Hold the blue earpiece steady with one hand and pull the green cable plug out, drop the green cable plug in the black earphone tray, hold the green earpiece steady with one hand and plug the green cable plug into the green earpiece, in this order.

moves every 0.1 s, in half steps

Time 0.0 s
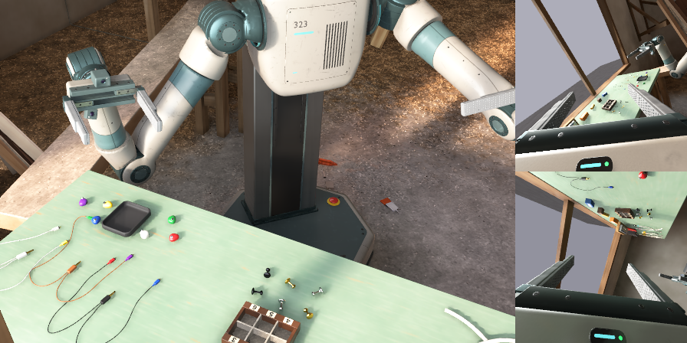C538 R438646468546507412588510547128e418722549 L598625449405507468472533590128e653675534

R502498502500500500460 L502498502500500500460
R500498502500500502460 L494502503500500500460
R500502504502498504460 L483508504502500500460
R496508504505496507460 L459520506504500498460
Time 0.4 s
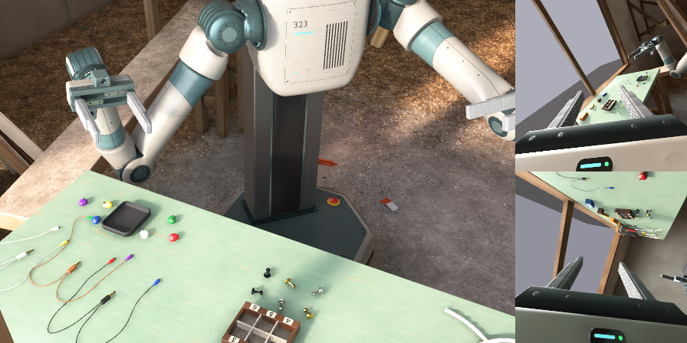C538 R438646468547508412588511547087e417722549 L597625449405507468472532590084e653675534

R491514505511496511460 L433534505506502497460
R487522505516494516468 L407546506506502497481
R483528506520490522500 L389556506508502497500
R479538508525488529500 L381562507509502495500
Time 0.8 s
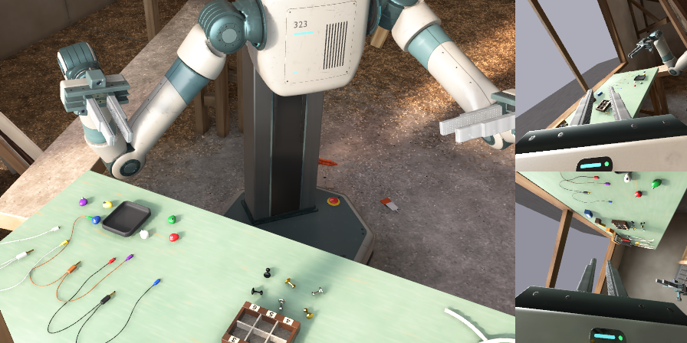C538 R436650468549521415584515552024e411717551 L580634449405511470474529592036e648681534

R475544509529486533500 L376562509511504495500
R473550511534484538500 L376562509511504495500
R468554513536482540500 L376562509511504495500
R466554513538482542500e414404535 L377562507511502495500
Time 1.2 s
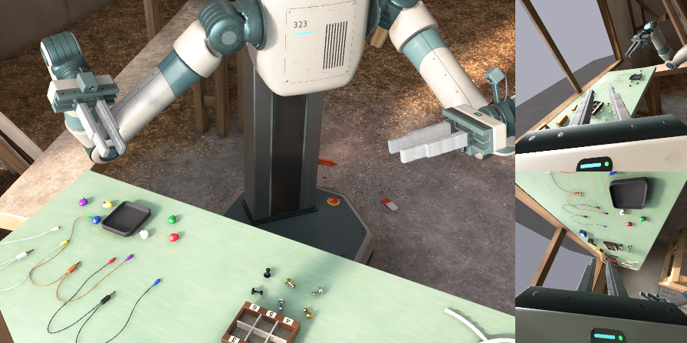C538 R431659470549547427574521563024e400706553 L559645450405515472476524594036e640688532

R464556514538482542500e410390551 L379562507511502495500
R464554516538482542500e417386546 L376562509511502495500
R462552516536482542500e433392527 L378562509511502495500
R462552516536482542500e444392516 L379562507511502495500
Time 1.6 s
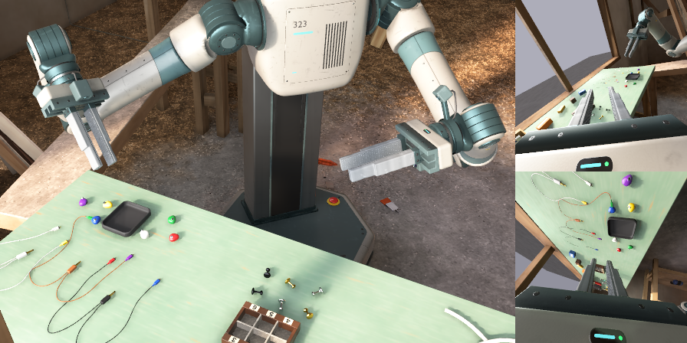C538 R424669472542572444561523576024e386689560 L538656451405520475478518596036e630693530

R460550514536484542500e451392507 L379564507511502495500
R460550516538484542500e456388501 L376562509509502495500
R460548516536484542500e467398488 L376562509509502495500
R460548516536482542500 L376562509511502495500
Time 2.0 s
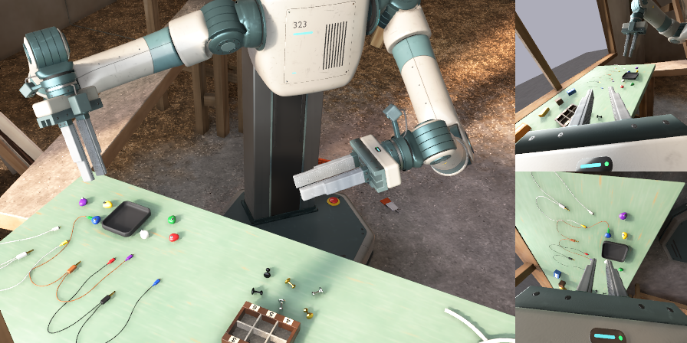C538 R417678474526590465548519586024e378671561 L517667451406524477480513597036e618697528

R458546516536482542500 L379562507511502495500
R458544518536482542500 L379562507511502495500
R458542516536484542500 L379562507511502495500
R460538516534484538500 L376562509511502495500
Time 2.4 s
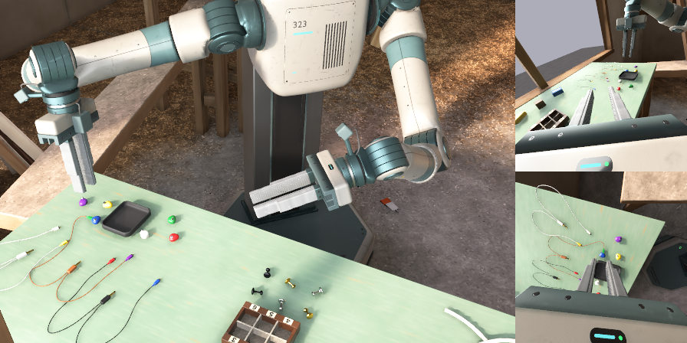C538 R411685476508598484536512592024e376659555 L499676451406527480482508598036e604698527

R464532514530486535500 L376562509511502495500
R470526513525488529500 L383560508509502495500
R477520510520490524500 L390554509509502495500
R483514506514492518500 L411544507e436486495
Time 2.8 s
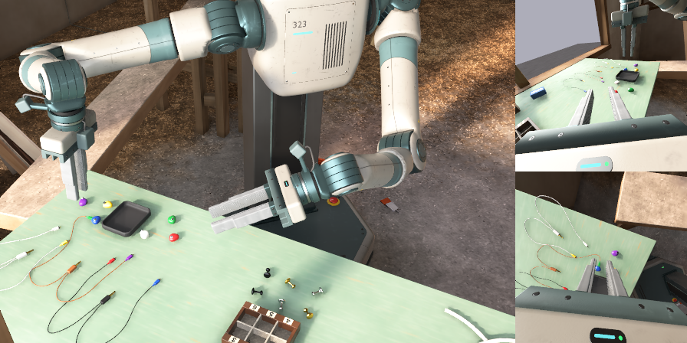C538 R405690477489599501527502596024e377651549 L476688452406531484484502599036e589698526

R489508507509496511500 L435530507504500496500e463480490
R493504505505498507500 L463518504502500498500e487480489
L484506502e497486492
hold
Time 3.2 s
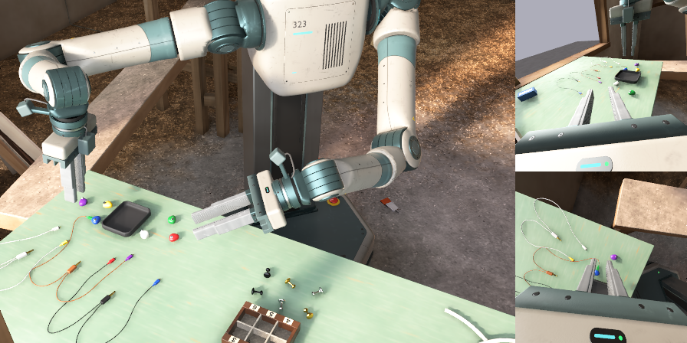C538 R404692478485599504526500597024e377649548 L469691453407532485484500599036e585696525

hold
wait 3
R504496502 L502496504
R504494504 L503494506
hold
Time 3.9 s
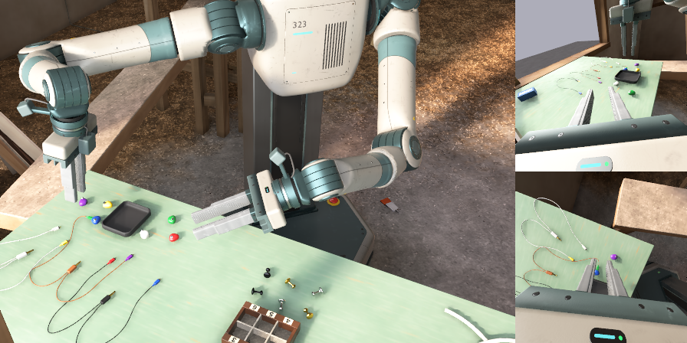C538 R404691478485599504526500597024e377649548 L469691453407532485484500599036e585695525

hold
hold
hold
R504508500
R510520497500504500500
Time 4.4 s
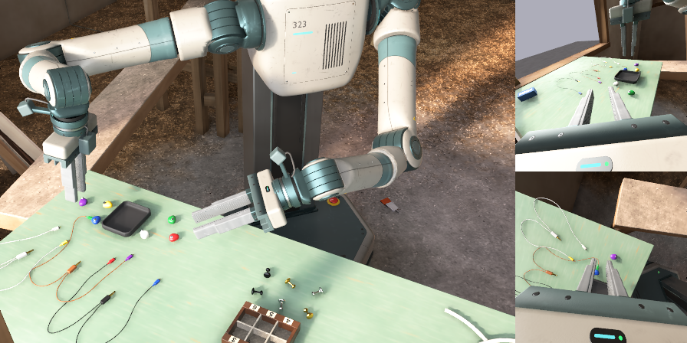C538 R404692478485599504526500597024e377649548 L470691453407532485484500599036e585696525

R517542492500508500500
R521554488500510500496
R519554492
R515542496
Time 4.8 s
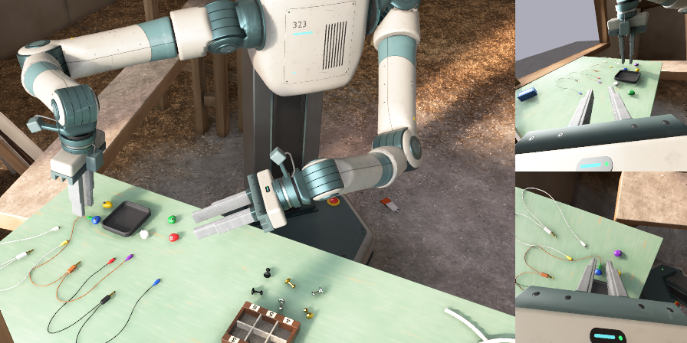C538 R407701476485599506530499595024e377648546 L469691453407532485484500599036e585696525

R508524501
R504510502498500500500
hold
hold
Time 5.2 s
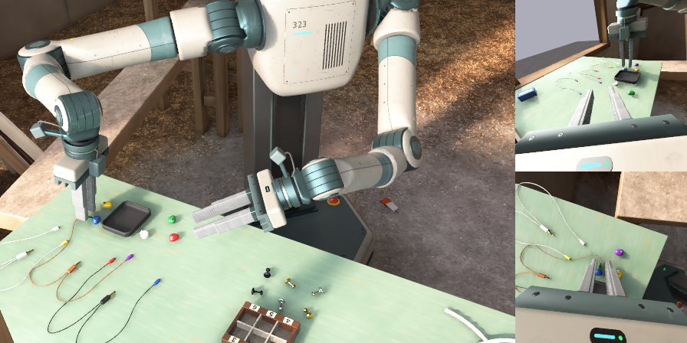C538 R408703476485599505530500595020e377649547 L469691453407532485484500599036e585696525

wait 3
R502498502
R502502502
R502506502
R500508502
R500508502
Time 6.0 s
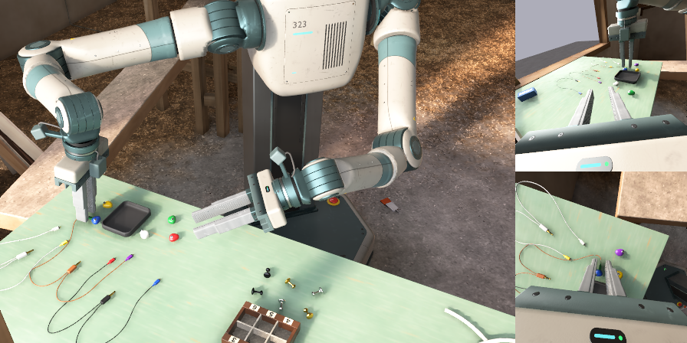C538 R408704476485599505530500595020e377649547 L469691453407532485484500599036e585696525

R500508502
R502508502
R502508502
R502506502
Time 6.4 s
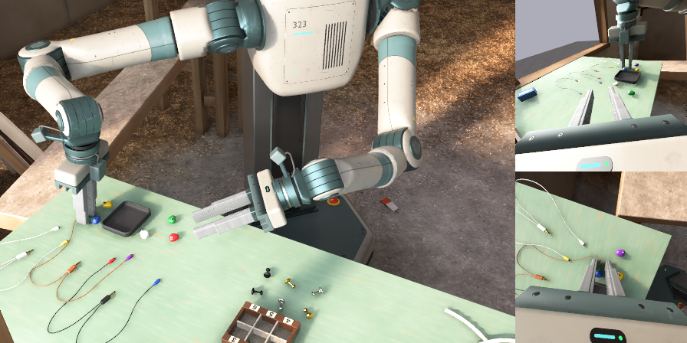C538 R408706476485599505530500595020e377649547 L469691453407532485484500599036e585696525

R502498502
hold
hold
hold
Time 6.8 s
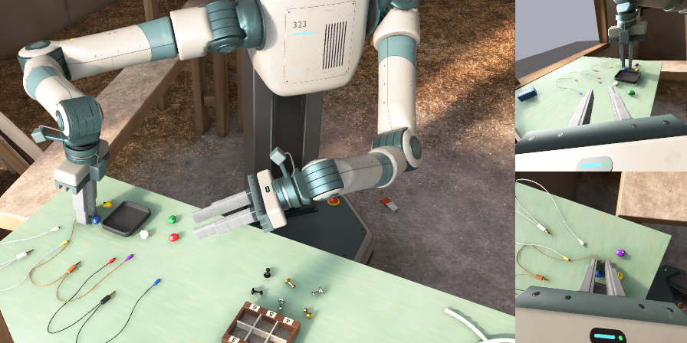C538 R408706476485599505530500595020e377649547 L469691453407532485484500599036e585696525

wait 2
R502496500
R500496500500496500500
R500494498
R500494500500494500500
R500494500
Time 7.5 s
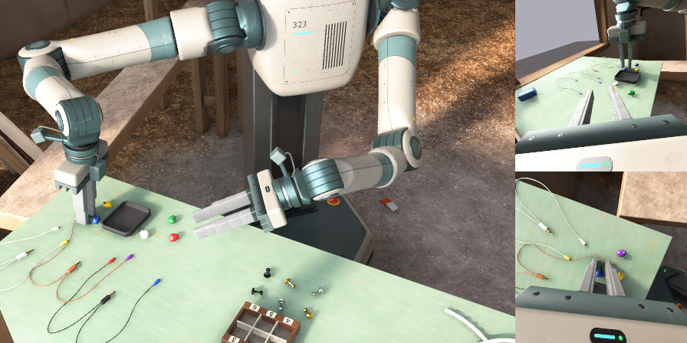C538 R407706475485599505529500596020e377649547 L470691453407532485484500599036e585696525

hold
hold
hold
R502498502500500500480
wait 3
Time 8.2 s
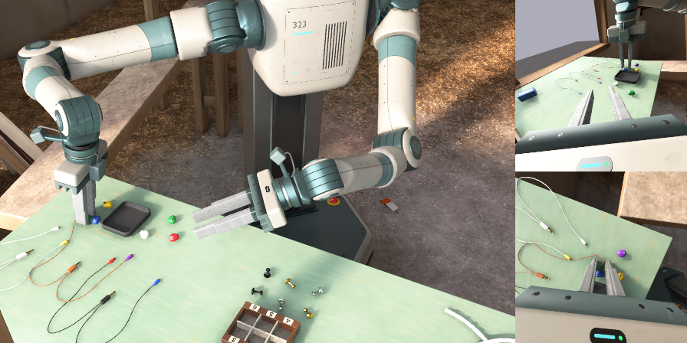C538 R407706475485599505527499596020e377649547 L469691453407532485484500599036e585696525

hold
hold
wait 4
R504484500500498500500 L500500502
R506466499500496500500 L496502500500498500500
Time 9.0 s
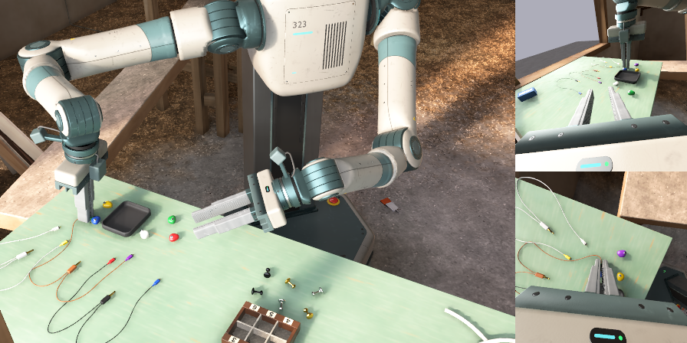C538 R407705475485599505527499596005e377649546 L469691453407532485484500599036e585696525

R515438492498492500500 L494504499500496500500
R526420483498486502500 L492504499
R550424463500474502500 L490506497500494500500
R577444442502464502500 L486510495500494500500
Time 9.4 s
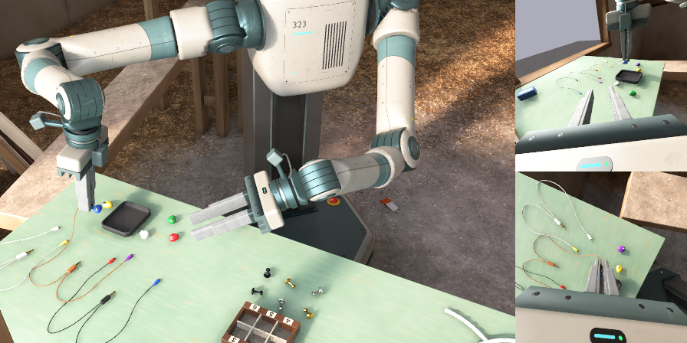C538 R411694472485599503520500598006e378644542 L468692452407533483482500598036e584696525

R598470426502456500500 L483516490500490500500
R609488419500454498500 L479518490500490500500
R611496417498452498500 L477520490498488500500
R611500417498452498500 L477518492498488500500
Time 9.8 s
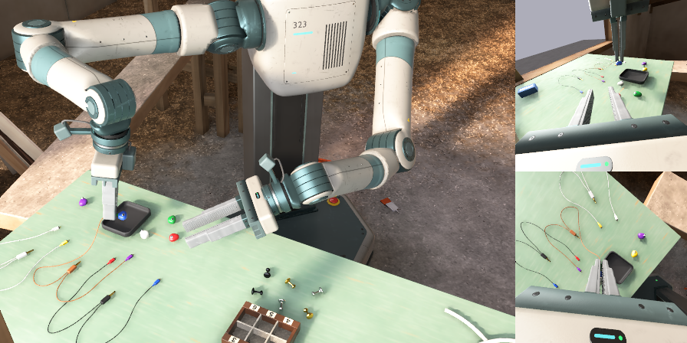C538 R428691459484599500494499600005e386626526 L465695450408533478477500597036e581697526

R607510421498454498500 L479518492498490500500e483502504
R598524428498460498500e573438417 L481514492500490500500e490496499
R576550446496474498500e563456432 L487512493500492500500e497490494
R552568463498486498500e552470449 L488508497500494500500e499490494
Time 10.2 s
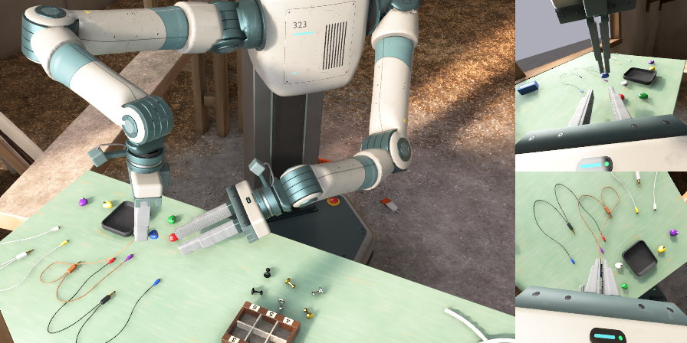C538 R445695447484599497471499596005e399614511 L461699448409532473471501596036e579697527

R526568483e534482465 L494506497500496500500e498492496
R511554493e520492480 L494502499
R504532500 L496500500500498500500
L498498502
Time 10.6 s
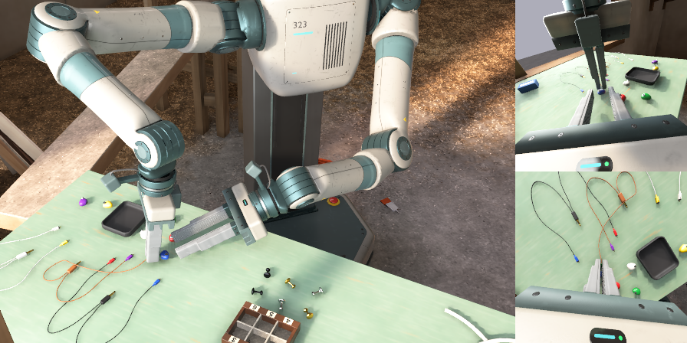C538 R448705444485599496469499595005e403612507 L460700448410533471469500595036e579697526

R502502502498500500500
hold
hold
hold
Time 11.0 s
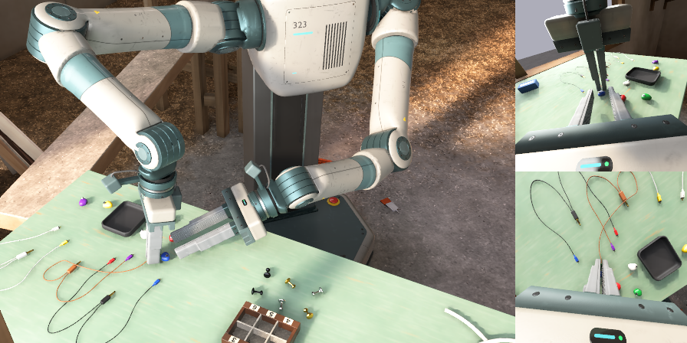C538 R448705444485599495469500595005e403612507 L460700448410533471469500595036e579697526

Le507490493
Le520474482
Le533458471
Le538446466
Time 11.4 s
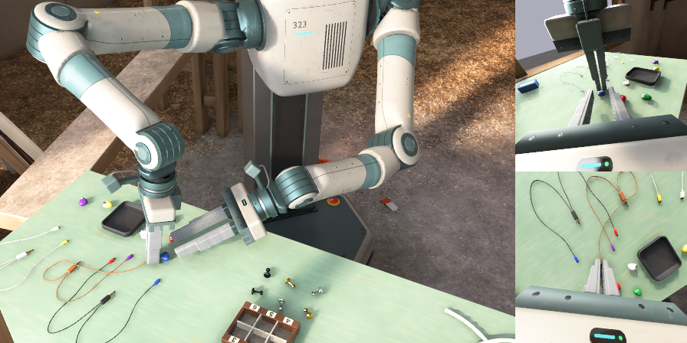C538 R448705444485599495469500595005e403612507 L459700448410532471469501595036e582694524

Le536442466
Le532438465
Le527438469
Le521436470
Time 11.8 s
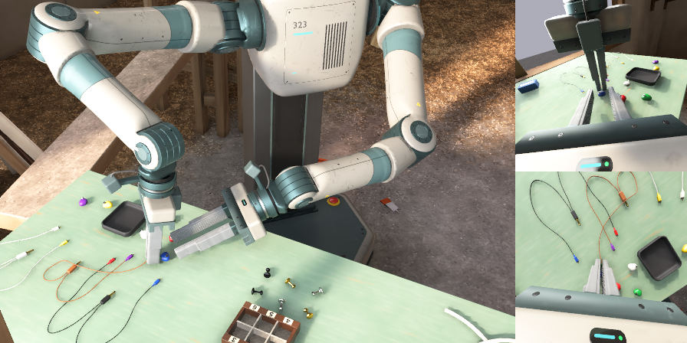C538 R448706444485599495469500595005e403612507 L459700447410532470469501595036e589684518

L500500502e508450479
L492502501e493466487
L482508498e474488497
L472512497
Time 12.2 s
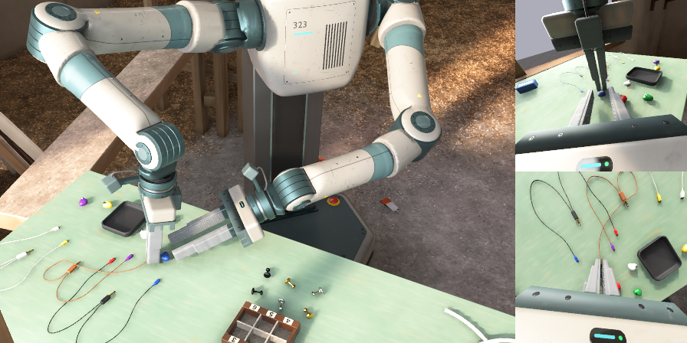C538 R448705444485599495469500595005e403612507 L458701447410532471469500595036e589676515

L472514495
L476514495
L486508499
hold
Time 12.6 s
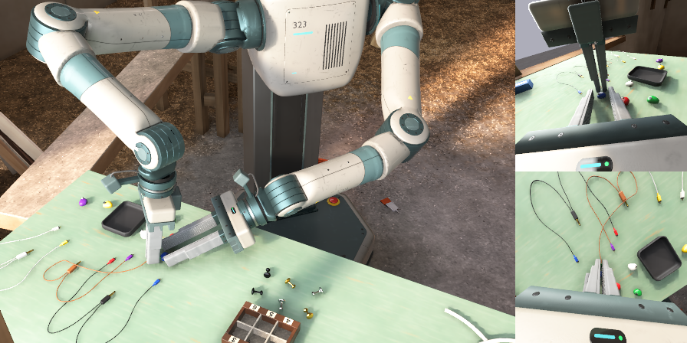C538 R448706444485599495469500595005e403612507 L454703446410533471469500595036e583678516

hold
L502498502500500500464
hold
hold
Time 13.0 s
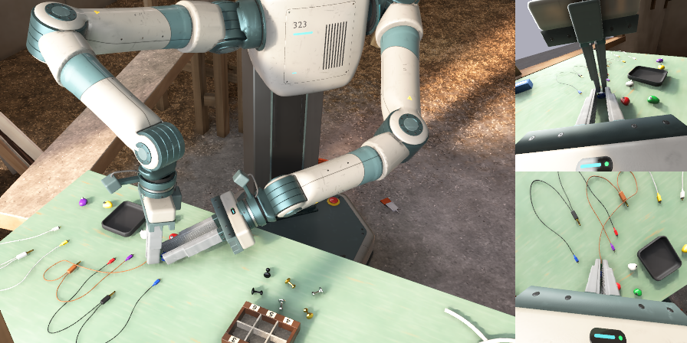C538 R448706444485599495469500595005e403612507 L454704446410533471469500595020e583678516

hold
L502496504
hold
hold
R498496502
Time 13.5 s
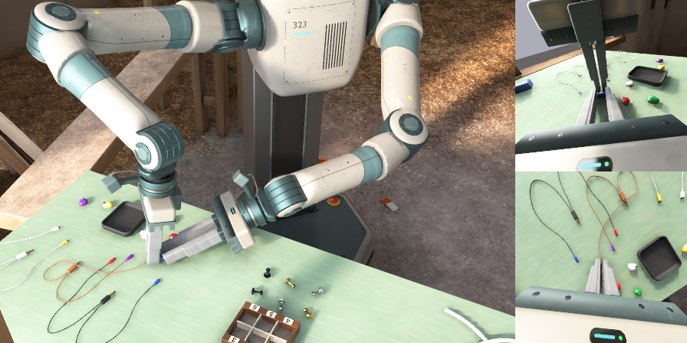C538 R448705444485599495469500595005e403612507 L454704446410533471469500595020e583678516

R494496501
R490498499
R484498496
R479498494
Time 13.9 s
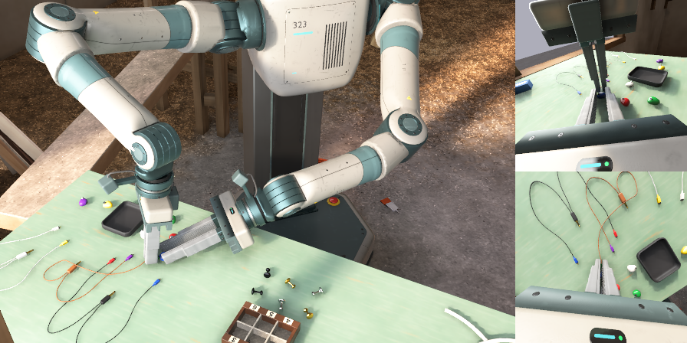C538 R447705444486599496469500595005e403612508 L453703446410532471469500595020e583678516

R477498493
R482498496
hold
R498496502
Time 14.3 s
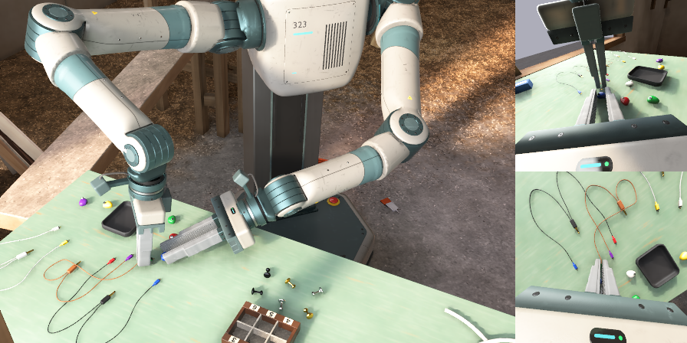C538 R444705443485599495469500595005e402613509 L454704446410533471469500595020e583678516

hold
hold
R502486504 L500498502498500500518
R501474506
R499450508500502500500
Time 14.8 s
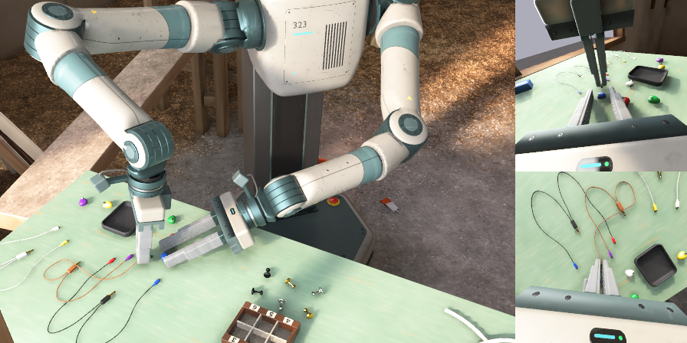C538 R444703443485599495469500595005e401612509 L454704445410533471469501595038e583678516

R494432515500504500500 L504494504
R486426539500510500500 L507488507
R475436564500516500500e456514552 L515478510
R462458591502520500500e441540566 L528464519500504500500
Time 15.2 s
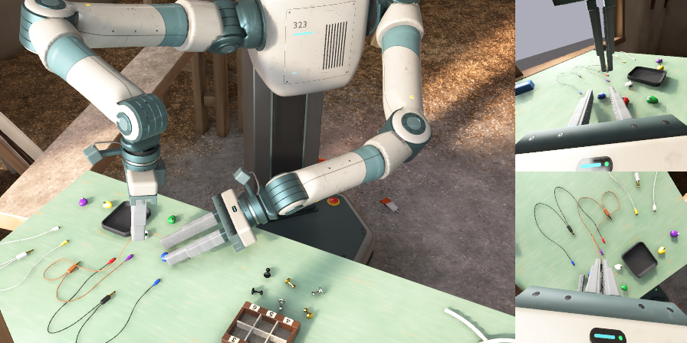C538 R441692450485599495475501597005e397611515 L455702446410532471469501595038e584678516

R455480606502524500500 L539454530500510500497
R452498612502524500500 L545460551500522500500
R456512610502524502500 L541470573500536500500
R465532587502518502500 L537482588502546500500
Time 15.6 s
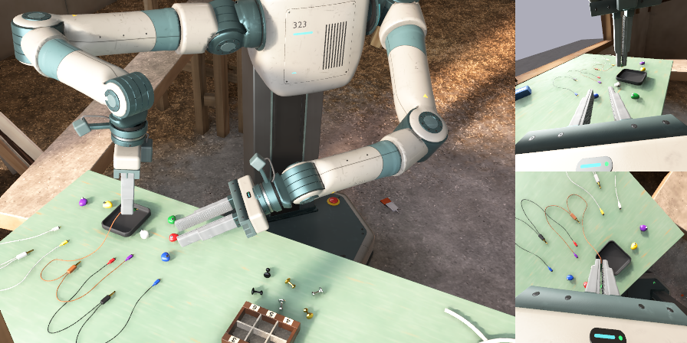C538 R433692467485599497488501599005e385625529 L462696455407533483482501598035e593677515

R476552560 L536484592502550502500
R486554535 L533486586500546502500
R494542519 L529488571500540502500
R499522512 L520492554500530502500
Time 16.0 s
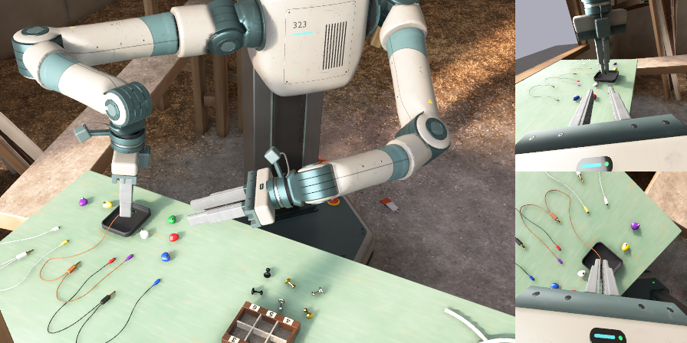C538 R430700473484599499491500600005e381635534 L467694468406533506507501600035e596681517

R499508506 L514494538500520502500
L508496523500512500500
hold
hold
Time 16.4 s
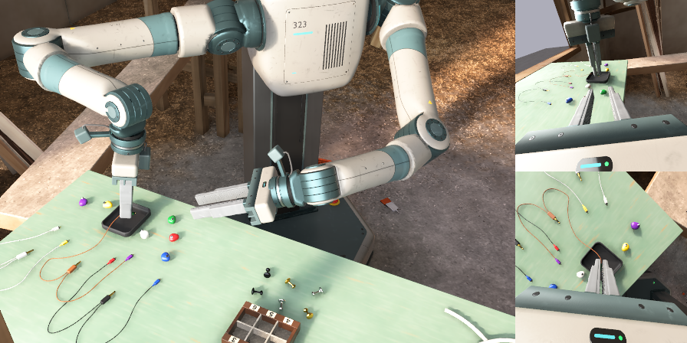C538 R430701473484599499491500600005e381636535 L468694471406532513514501599035e596682517

hold
R502504502 L495500506500496500500
R502512502 L487506509500490500500
R502518502 L472516513500484500500e504506502
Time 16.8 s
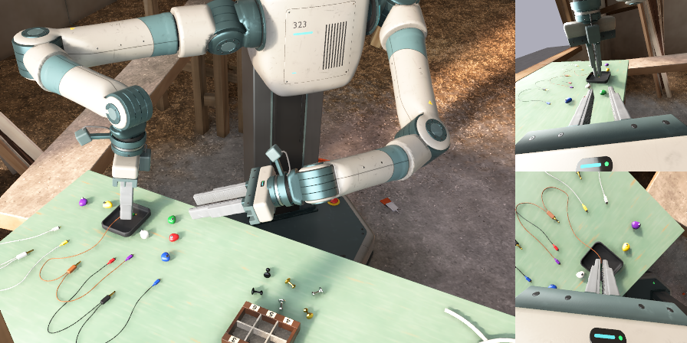C538 R430702473484599499491500600005e381636535 L467695472406533510511500599035e596682517

R500520504 L460524516500480500500
L458526514
R500506502500500500515 L465522510
L479512506
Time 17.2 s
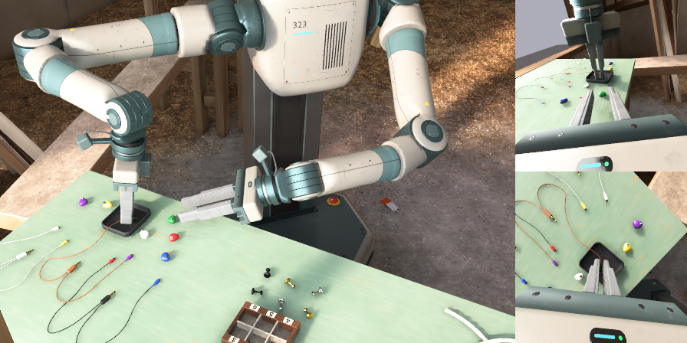C538 R430705473484599499491500600020e381637535 L460699473406533503503500600035e595684518

L492506503
hold
hold
hold
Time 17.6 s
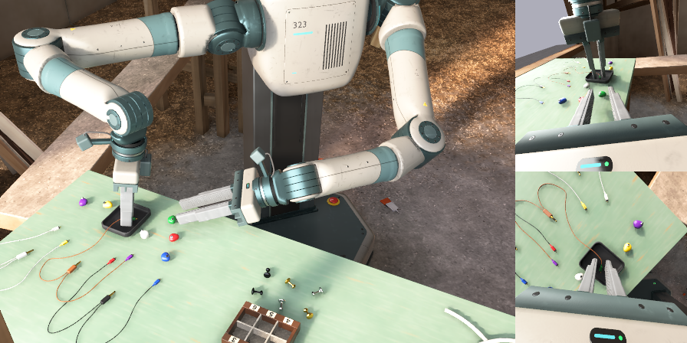C538 R430705473484599499491500600020e381636535 L459700473406533503503500600035e594684518

R500490502 L490504503500502500500
R500482502500500500503 L479510504500504500500
R496470502 L469516505500506500500
R494462501 L469518507500506500500
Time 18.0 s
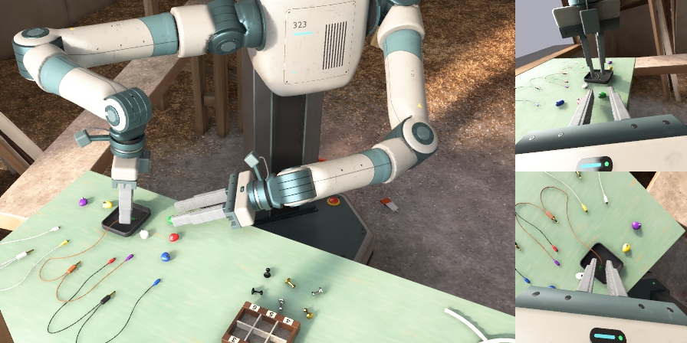C538 R430702473485599499491500600023e381636535 L456702473406533505506500600035e590685519

R494462503 L479512506
R496470504 L489506505
R500482504
R500490502
